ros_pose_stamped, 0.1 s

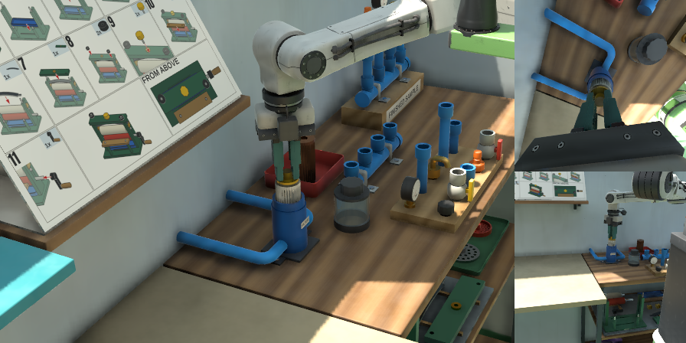R 841 10 157, -1 0 -100, -73 -68 0, 16. Base. Camera 85 1080 849, 54 -70 -47, -81 -58 -5
pose: {position: {x: 0.8414, y: 0.0102, z: 0.1570}, orientation: {x: 0.918, y: -0.398, z: -0.002, w: 0.001}}
gripper: {position: 0.0165}
base: {forward: 0.0000, left: 0.0000, turn_left: 0.000}

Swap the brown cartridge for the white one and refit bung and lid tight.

pose: {position: {x: 0.8416, y: 0.0101, z: 0.1498}, orientation: {x: 0.917, y: -0.398, z: -0.002, w: 0.001}}
gripper: {position: 0.0006}
base: {forward: 0.0002, left: -0.0001, turn_left: 0.000}
